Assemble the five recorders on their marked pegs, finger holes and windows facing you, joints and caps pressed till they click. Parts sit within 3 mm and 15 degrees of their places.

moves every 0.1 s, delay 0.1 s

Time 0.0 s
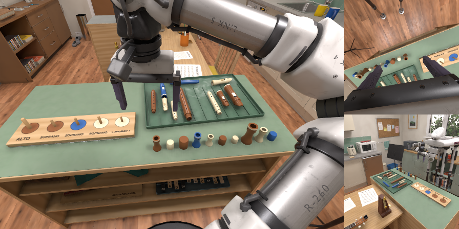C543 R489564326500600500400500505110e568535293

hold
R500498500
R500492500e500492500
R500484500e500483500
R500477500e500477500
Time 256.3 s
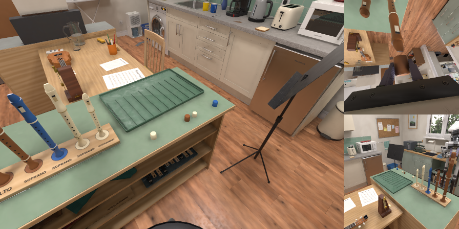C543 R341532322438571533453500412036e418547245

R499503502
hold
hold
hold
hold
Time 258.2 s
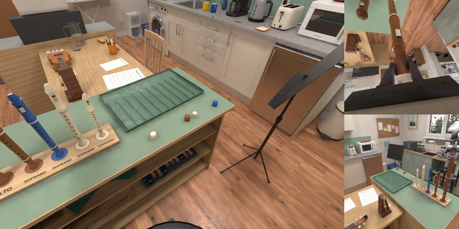C543 R339538323438571533453500412036e417552245

R500500500
R500501500
R500504500
R500508500
R500510500
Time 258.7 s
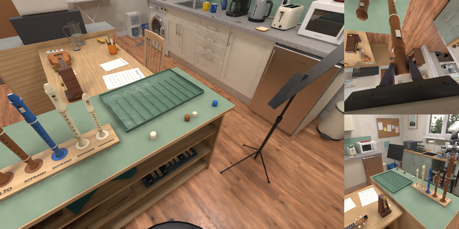C543 R340540323438571533453500412036e416553244

R499511500
R499510500
R500510500
R500510501e499504496
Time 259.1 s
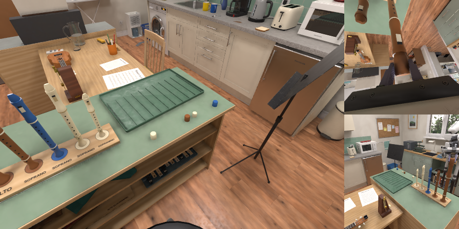C543 R339544323438571533453500412036e416556242

R498510501500500499500e500503497
R498510501
R497511501499500498500
hold
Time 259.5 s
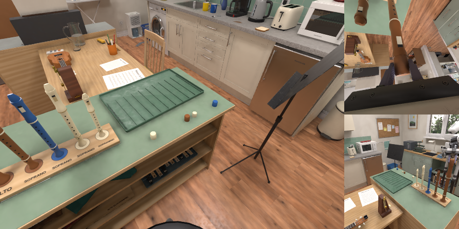C543 R339545323438571534453501412036e415556242

R497511501
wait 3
R498506501
R500502500500500499515
R500501501
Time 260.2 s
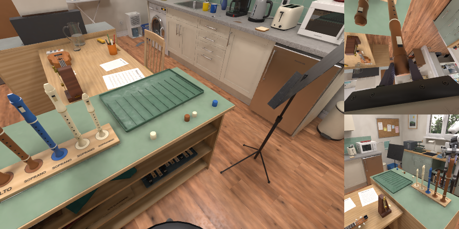C543 R339545323438571533453501412036e416556242

hold
hold
R500500500
hold
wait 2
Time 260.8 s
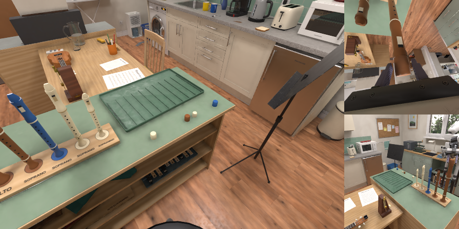C543 R339545323438571534453501412051e416556242

R506493497
R513486494500500500490
R524482492
R533483494500501500500e503493486
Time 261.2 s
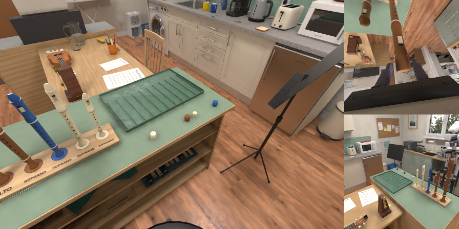C543 R345540321438571534453501412051e416555240

R542492503500502500500e502497487
R549504511e500503491
R550515518499502500500e498508497
R547521521499503499500e497511502
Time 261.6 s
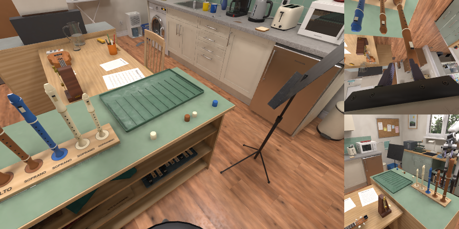C543 R364541325439571535451501413041e416555235

R545525522500503499500e497511504
R544526523500503499500
R544526524500503499500
R543527525499503499500
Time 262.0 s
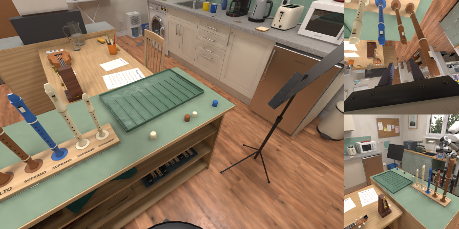C543 R383551335441571538447501415041e415560238

R543527524499504499500e498506514
R544527524500504499500
R544525523500504500500e500498513
R543526524500504500500e501492512
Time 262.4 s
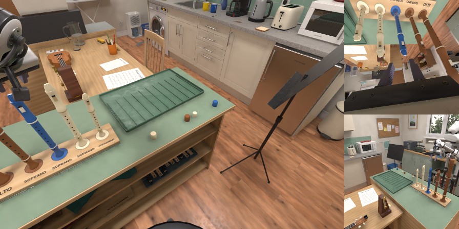C543 R402562345443572540443501418041e414562245

R543526523500504499500e501495517
R543527524500504499500e501501525
R543527524499504499500e501504529
R543526524499504500500e502505531
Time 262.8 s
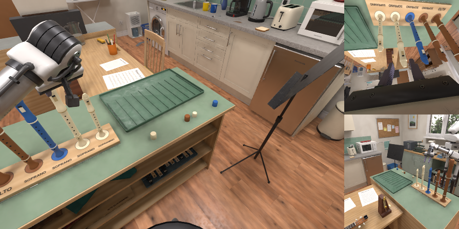C543 R420574356446572543438501421041e415561254

R543525523500504500500e504505533
R543526523500504499500e505506533
R544526524500504499500e507506536
R544526524500504500500e509505537
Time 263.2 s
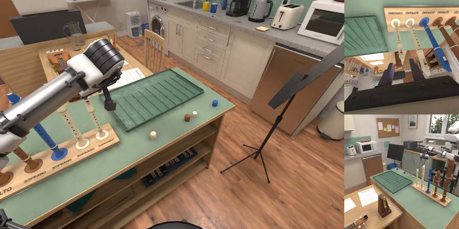C543 R439585366449573546434501425041e417564269

R544526524500504500500e511507538
R543526523500505500500e513508537
R543526523500504500500e515509538
R543526523500504500500e517507537
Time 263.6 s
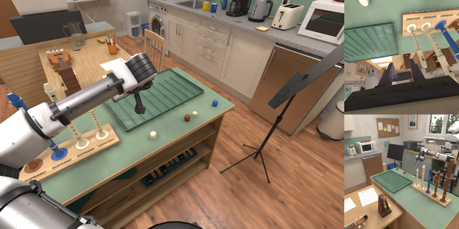C543 R457596376451573548430500429041e422567285

R543526524500504500500
R543526524501504500500
R544526523501504499500e525510536
R543526523500504499500
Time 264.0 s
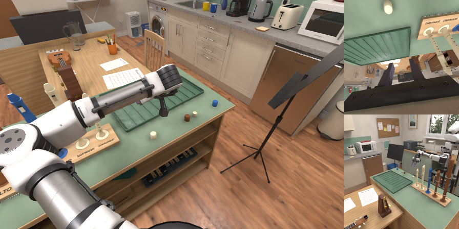C543 R476607387454572551426500433041e432571301

R543525524500504500500
R544526523500504500500
R544526523500503500500e533512531
R543526523501503500500e534510529
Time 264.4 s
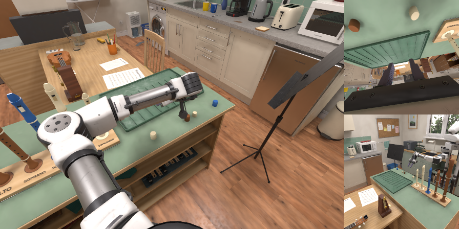C543 R494619397456573553423500436041e445576316

R542527523501503500500
R541529522500503500500
R540532521500503500500e537517521
R537534520e535517517
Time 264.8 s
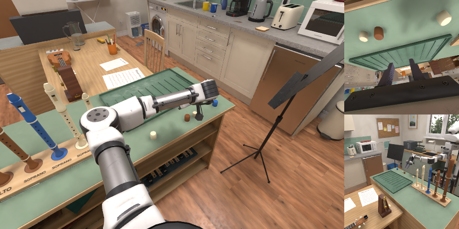C543 R512631407458572555420500439041e460583326

R527533515501502500500e526515511
R516530508e515514505
R506521504
R502514501
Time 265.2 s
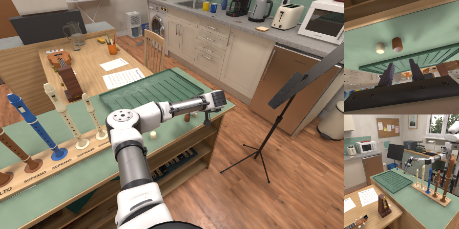C543 R520644411459572556419500441041e469589330

R499507500
hold
hold
R500500500
hold
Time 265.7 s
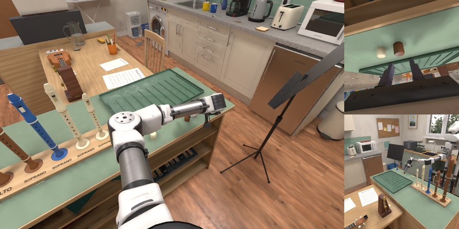C543 R520645411459572556419500441041e469590329

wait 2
R500505500
R500511500
R500516500
R500518501
R500517501e503506500
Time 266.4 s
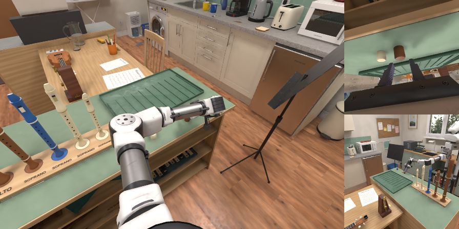C543 R520650411459572556419500441041e470593329

R500516500
R501512499
R501508499
R500504500
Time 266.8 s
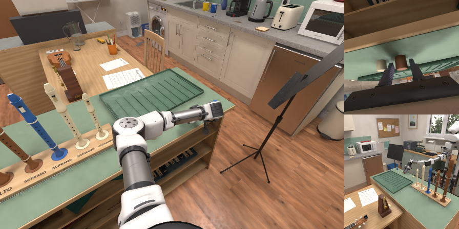C543 R520657411459572556419500441041e470596329

hold
hold
R500500500500500500460
hold
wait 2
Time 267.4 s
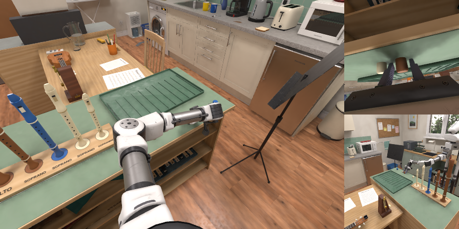C543 R520657411459572556419500441032e471596329

hold
hold
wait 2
R500491500
R499480500
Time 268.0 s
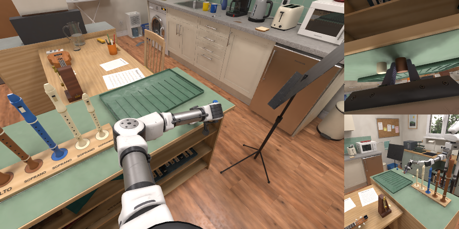C543 R520657411459572556419500441028e470595329

R496468498e493482501
R491461495500499500500e488478499
R481459491499498500500e478478493
R472460486499498499500e472480489
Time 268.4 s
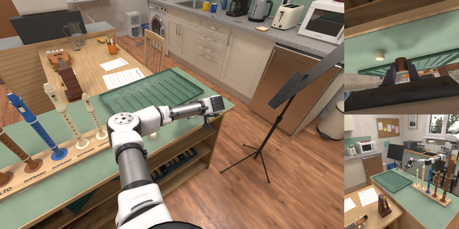C543 R517643410459572556420500440028e465587328

R464464482500497500500e465482483
R459468479500497500500e463484479
R457472478500497500500e463485476
R456475477499496500500e464485474
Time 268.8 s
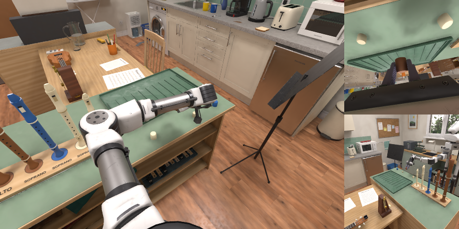C543 R502628402457572554422501438028e449580319

R456477477499496500500e465487473
R455477477499496500500e467488469
R455476477500496500500e470488468
R455477477500496500500e470489465
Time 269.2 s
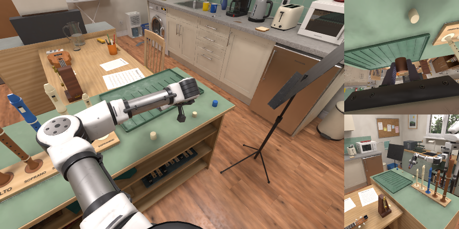C543 R483617392455573551425501433028e435574306

R455477477500496500500e474488465
R455476477500495500500
R455478477499495500500
R455477477499495500500e480489462
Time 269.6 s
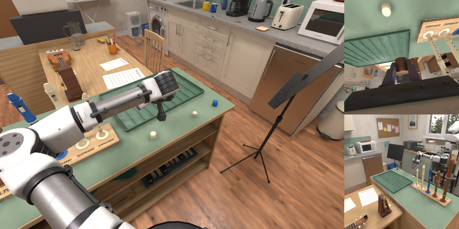C543 R464607381452573549430501429028e424570290

R455477477500495500500
R455476477500496501500
R455477477500496501500e486493460
R455477477500495500500e489491461
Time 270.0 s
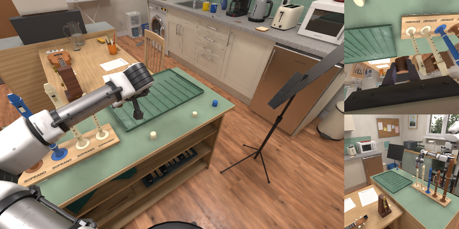C543 R444597371449573545434501425028e417567273

R455477477500495500500e491493462
R455477477500495500500e493494463
R455477477500495500500e495494465
R456477476500496501500e497495467
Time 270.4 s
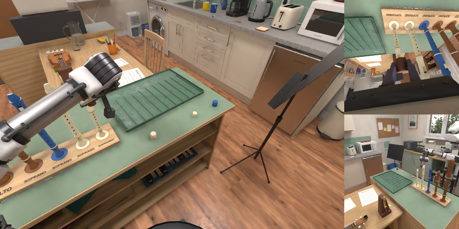C543 R425587361446573542440501420028e415564257

R456476476500496501500e498495468
R455476477500496500500e499496470
R455477477500496500500e501495474
R455478477500496501500e501497474
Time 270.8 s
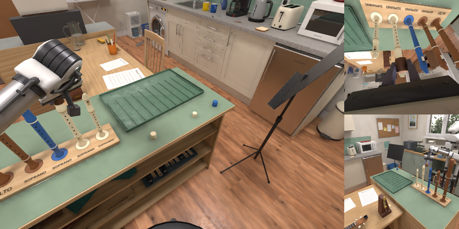C543 R406577351443573539444501417028e414562244

R455477477500496501500e502495478
R455476477500496500500e502495480
R455478478500497500500e503494482
R453480479500497501500
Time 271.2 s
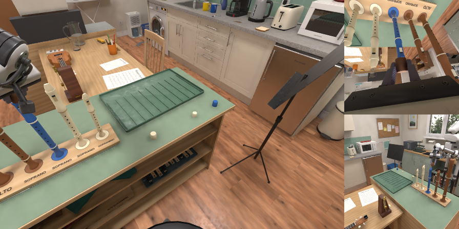C543 R385567339441573536449501414028e415560236

R451485483501497501500
R451492489501497501500e500501498
R460504498e499502503
R473512506500499501500
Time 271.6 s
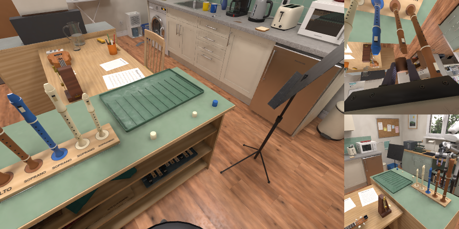C543 R367562334439572534452501412028e416560234

R485514510500499500500
R493510508
R497506504
hold
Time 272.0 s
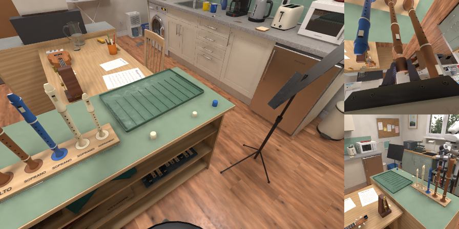C543 R361567337439572533453501412028e415563237

hold
hold
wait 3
R500503500
R500506500
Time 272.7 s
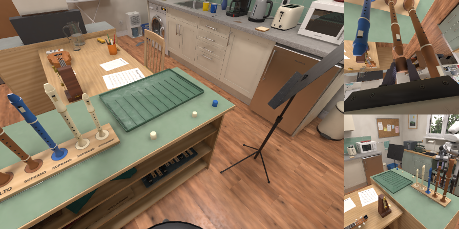C543 R360569337439572533453501412028e415563237

R500507500
R500505500
R499505501
R499506501
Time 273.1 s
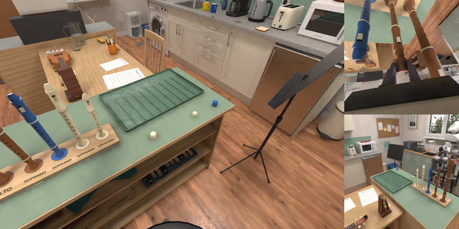C543 R360571337439572533453501412028e414565237

R499506502
R499505502
R499503501
hold
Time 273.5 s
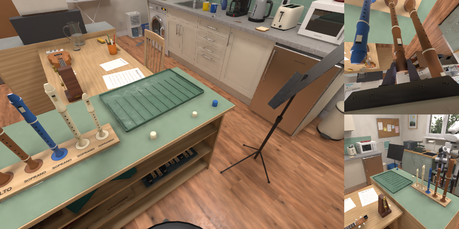C543 R360573338439572533453501412028e414566237

hold
hold
R500504500
R500508500
R500509500
